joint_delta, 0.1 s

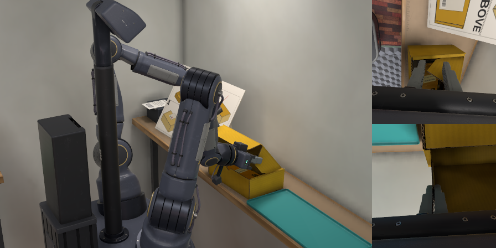R joints -51 27 -15 133 -132 48 146, 471 -35 136, 92 9 -38, -10 99 -3, 2. L joints -5 7 6 112 -29 47 -61, 450 197 143, 35 -5 -94, 93 7 35, 30. Torso joints 457. Base. Camera -553 -1352 939, 46 80 -38, 87 -50 -1

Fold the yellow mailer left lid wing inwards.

R502497499499499488492498 L499490507445527587465500 B500500500
